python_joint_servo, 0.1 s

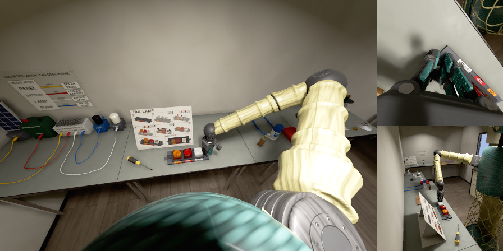R joints 110 60 34 127 -108 -54 56, 516 -327 45, 0 -1 -100, -21 98 -1, 16. Torso joints 808. Base. Head -22 46. Camera 125 -31 807, 64 -26 -72, -37 -93 0
arm.servo_j([1.916, 1.055, 0.592, 2.222, -1.885, -0.943, 0.980])
arm.gripper.move(0.016)
torso.move(0.808)
base.move(0.000, 0.000, 0.000)
head.move(-0.383, 0.804)

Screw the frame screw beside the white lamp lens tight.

arm.servo_j([1.948, 1.045, 0.547, 2.213, -1.876, -0.912, 0.546])
head.move(-0.382, 0.804)
